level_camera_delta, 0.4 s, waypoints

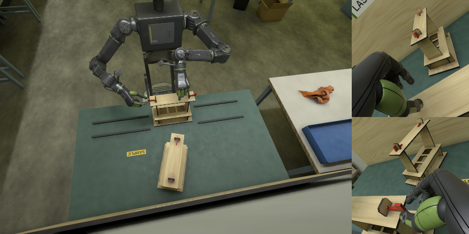R -147 815 515, 87 46 17, 16 5 -99, 6, tips 15 32 125, 16 62 126, 6 44 74, -10 40 65, -22 40 59. L 49 790 531, 3 97 -25, -16 25 95, 17, tips 15 -23 125, 16 -67 126, 6 -44 74, -10 -40 66, -21 -39 59. Base. Camera 1050, 4 89 45, 100 -4 0

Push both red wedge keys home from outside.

R495499500496499496494t500511500i501489500m500500501r500500501l501499501 L566478513498501525483t500488499i501510500m500500500r500500501l500500500 B500500500
